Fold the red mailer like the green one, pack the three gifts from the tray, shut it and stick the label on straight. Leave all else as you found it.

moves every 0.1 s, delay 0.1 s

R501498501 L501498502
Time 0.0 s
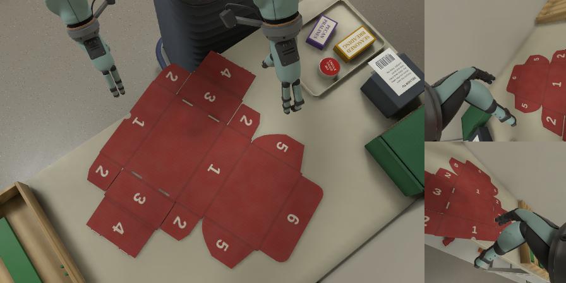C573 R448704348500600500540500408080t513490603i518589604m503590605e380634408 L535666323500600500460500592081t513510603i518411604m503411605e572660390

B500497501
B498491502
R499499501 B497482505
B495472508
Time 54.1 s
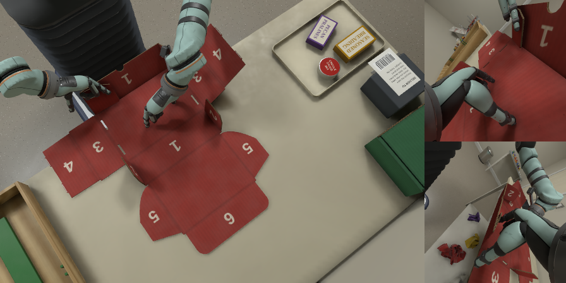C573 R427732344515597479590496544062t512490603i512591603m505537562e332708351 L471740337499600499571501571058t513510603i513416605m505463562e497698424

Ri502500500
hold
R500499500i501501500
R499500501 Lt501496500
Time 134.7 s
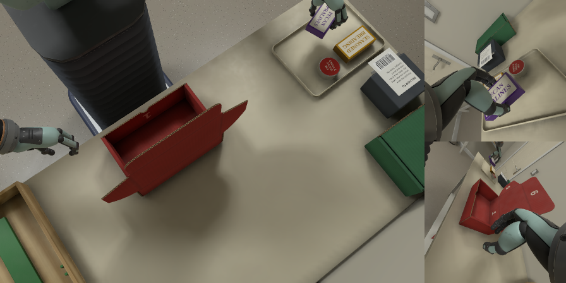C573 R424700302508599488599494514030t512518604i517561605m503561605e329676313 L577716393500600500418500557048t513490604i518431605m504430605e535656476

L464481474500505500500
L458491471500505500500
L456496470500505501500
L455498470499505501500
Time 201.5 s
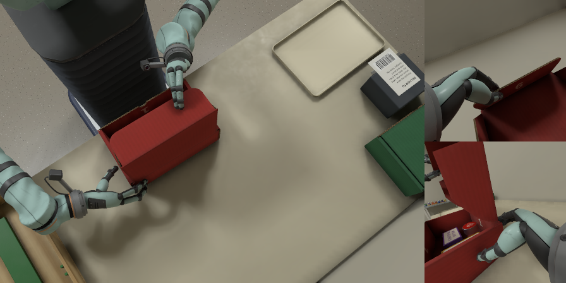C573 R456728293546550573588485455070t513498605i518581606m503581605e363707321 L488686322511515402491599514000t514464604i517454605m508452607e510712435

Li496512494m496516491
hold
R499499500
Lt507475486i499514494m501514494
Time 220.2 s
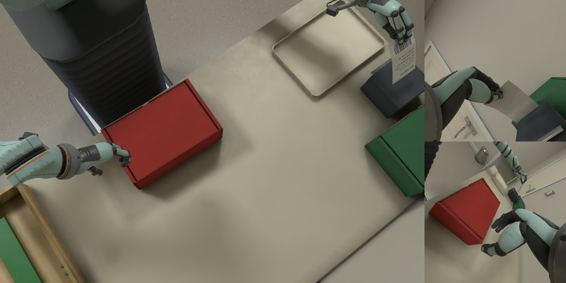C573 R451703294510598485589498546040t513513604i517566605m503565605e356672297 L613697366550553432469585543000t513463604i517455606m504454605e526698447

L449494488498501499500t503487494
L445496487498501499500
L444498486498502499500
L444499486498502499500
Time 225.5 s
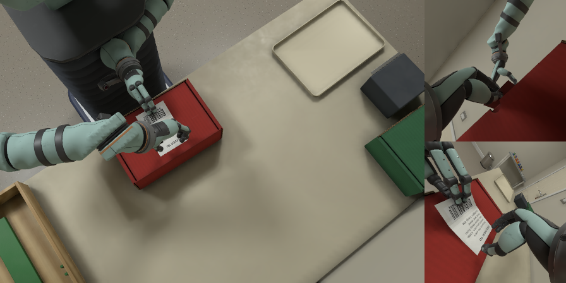C573 R481717311507599488584501554040t513513604i517566605m503565605e387680300 L468718331551532420483595527000t513463604i517455605m504455605e479724437

R499506501
R500504501
R499503501i501500500
R499503500
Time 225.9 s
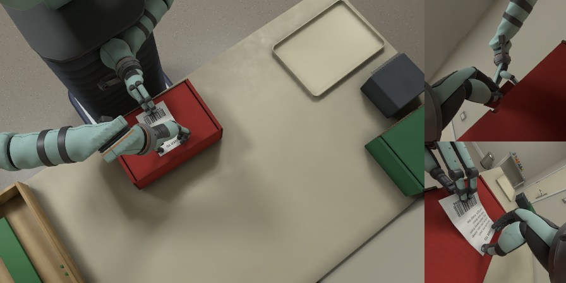C573 R481720311507599488584500554039t513513604i517565605m503565605e387682301 L468718331551532420483595527000t513463604i517455605m504455605e479724437

hold
Ri501501501
Lt502491497i500509496m500504498
Lt501497499i500503499m500501499
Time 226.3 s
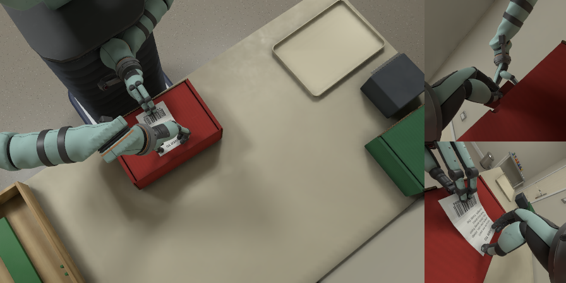C573 R481720311508599488584500554039t513513604i517565605m503565605e387682301 L468718331551532420483595527000t513463604i517455605m504455605e479724437

Lt500501500i500499500m500499500
Lt500501500i500498500m500498500
Ri502502500 Lt500502500i500498500m500498500
Lt500503500i500498500m500497500
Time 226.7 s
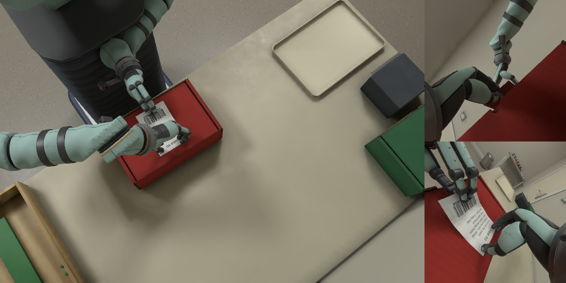C573 R481720311508599489584499554039t513513604i517565605m503565605e387682301 L468718331551532420483595527000t513465604i517454606m504454605e479724437

Lt500507500i500494500m500494500
Ri501502501 Lt500515500i500490500m500489500
Lt500518500i500489500
Rt499500500 Lt500516499
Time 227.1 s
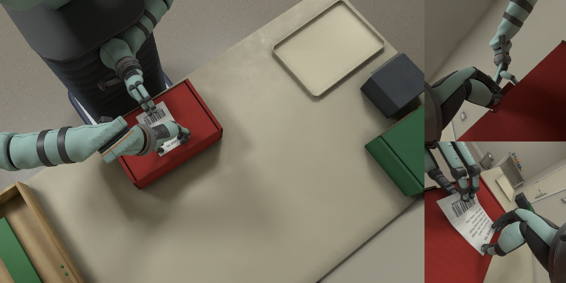C573 R481720311508599489585500553039t513513604i518565605m503565605e387682301 L468718331551532420483595527011t513471604i517449606m504448605e479724437

Lt500515499
Lt500516500i501499500
Ri501503501
Lt500517501
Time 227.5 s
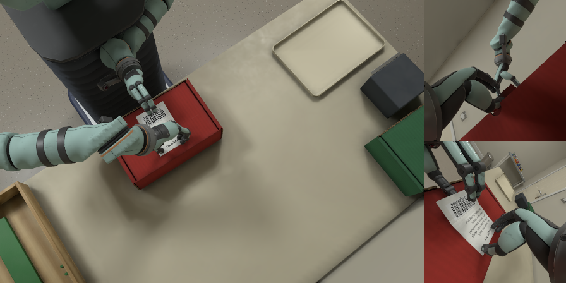C573 R481720311508599489584499553039t512513604i518565605m503565605e387682301 L468717330551532420483595527021t513475602i517441606m504441605e479724437

L498503503t500519501
Ri501503500 L496502506500500499500t500520502
L494502510t500521502
L492503512t500521502
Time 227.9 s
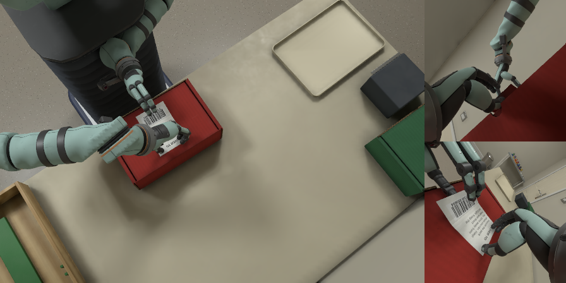C573 R481720311508599489584499554039t512513604i518565606m503565605e387682301 L468717331551531420483595527022t513476603i518441606m504441605e479724437

L492502513t500521501
Ri499505501 L490502515e500500509
L488503517t500519500e499500511
L491505515503500502500
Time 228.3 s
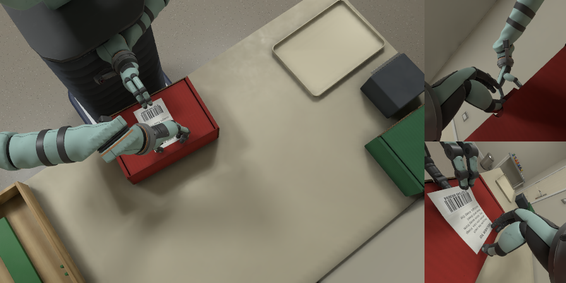C573 R481720311508599489584499554039t512513604i519565605m503565605e387682301 L465716336551531420484595527027t513481605i518441606m504441605e479724441

Ri499504500 L494507510506500504500
L498511505510500507500
Ri499504500 L502513500512499508500
Ri499504501 L504510495509499506500
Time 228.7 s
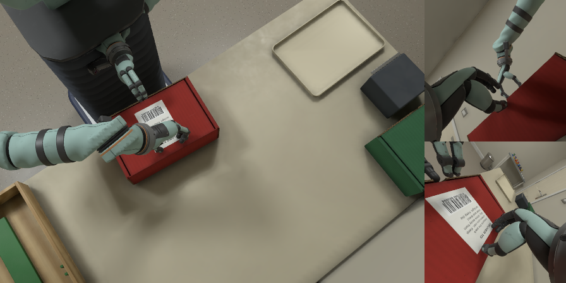C573 R480720311508599489584500554040t512513604i518566605m503565605e387683301 L462719341549541423478591534027t512480604i518441606m504441605e476724445

R500503500 L505508493505500503500
R496503506 L505507493t500524502
R491504513 Lt501526502
R489504516i501502500e490507502 L505506494501500500500
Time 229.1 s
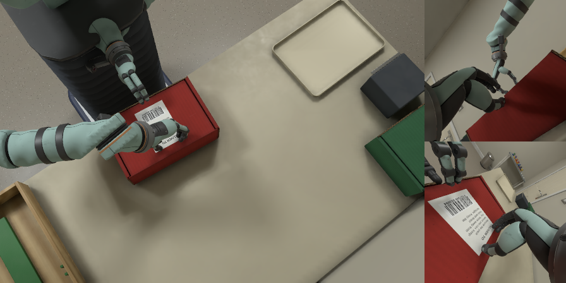C573 R479720313508599488584500554040t512513604i516567606m503565605e386683301 L462720340547550427473587542022t512475602i518441606m504441605e474724446

R488503517i501500500 Lt501527502
R488503517i501498500 L504507495
R488502517i501497500 Lt501527502
R489502517i502497500
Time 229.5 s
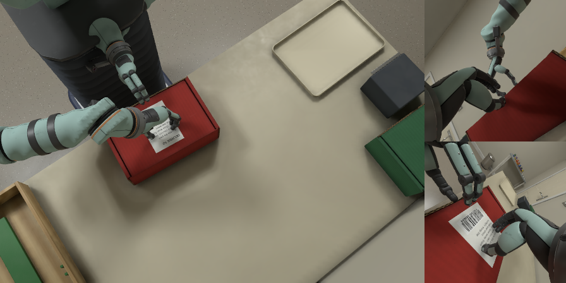C573 R474720321508599488585500553041t512513604i516569606m503565605e382685302 L463720340546550427473587542022t513476603i518441606m504441605e474724446

R489502517i502497500 Lt501528502
R488502517i502497500 Lt501529501
R489501515 Lt501530500
R494501508 Lt501531500
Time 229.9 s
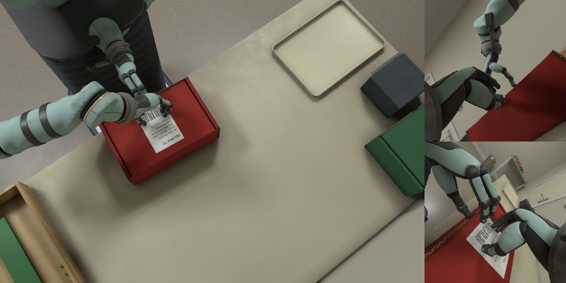C573 R469720329508599488585500553040t512513604i517566606m503565605e378686302 L463720340546550427473587542022t513475604i518441606m504441605e474724446

R499499501 Lt501532500
R500489498 Lt501533500
R498478494 L503507496t501534499
R487477484500501500500i500501500 L500505505
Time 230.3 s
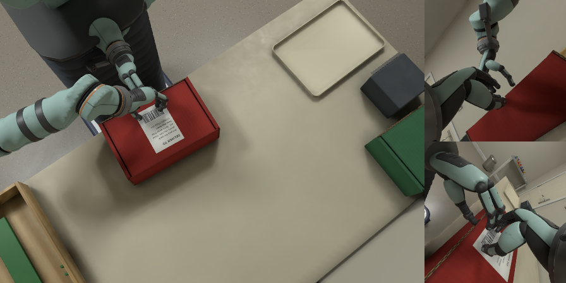C573 R467718331507599488584501554039t512513604i518564606m503565605e377685302 L463720340546550427473587542022t513476604i518441606m504441605e474724446

R475480474499502499500i499501500e469486492 L498502515t501535498
R467480469499502498500 L509500522
R464480468498503498500 L526498526t498529498
R463480469498503499500 L537493529t498487501e531489530
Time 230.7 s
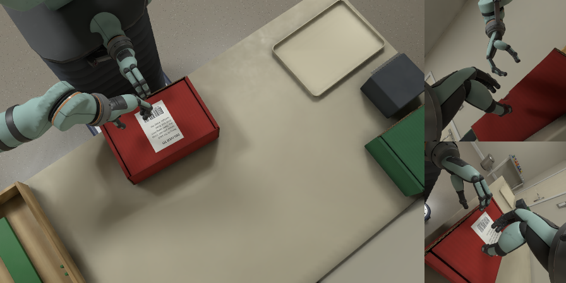C573 R458709321509599487586499552039t512513604i518565606m503565605e366678298 L464720345546551427473586543047t514501605i518441606m504441605e476724452

R464481469498503499500 L542493530t499475501e534485531
R464481468498503499500 L544493529t499476501e532481532
R466482469498502499500 L544493528t500486499e530477533
R479489481 L544494528e529473532
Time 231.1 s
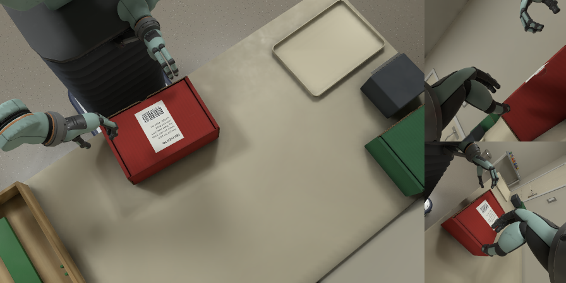C573 R441701307510598483588499548040t512513604i517565606m503565605e346668300 L482718357546551427473586543033t513486605i518441606m504441605e490717466

R493496494500501500500 L541494526e526472529
L526496517e515482517
hold
hold
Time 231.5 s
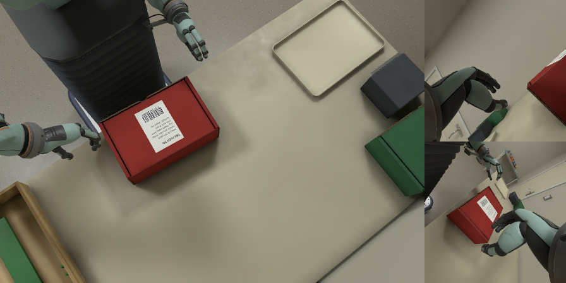C573 R436698302511598483589498546040t512513604i517565606m503565605e340664301 L498715367546550427473586543027t513481604i518441606m504441605e501706477

hold
L499499501
hold
hold
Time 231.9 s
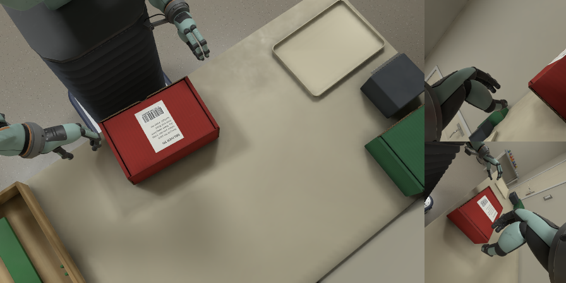C573 R436698302511598482589498546040t512513604i517565606m503565605e340664301 L499715367547550427473586542027t513481604i518441606m504441605e501707477

hold
hold
hold
hold
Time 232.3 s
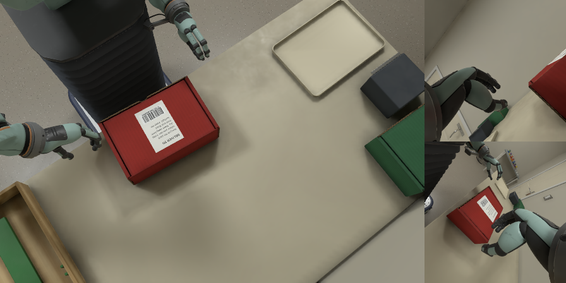C573 R436698302511598482589498546040t512513604i517565606m503565605e340664301 L499716367547550427473586542027t513481604i518441606m504441605e501707477

hold
hold
hold
hold
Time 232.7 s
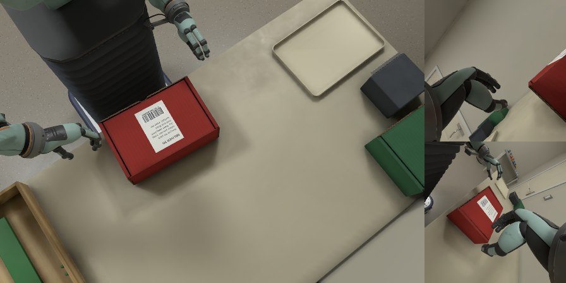C573 R436698302511598482589498546040t512513604i517565606m503565605e340664301 L499716367547550427473586542027t513481604i518441606m504441605e501707477

done
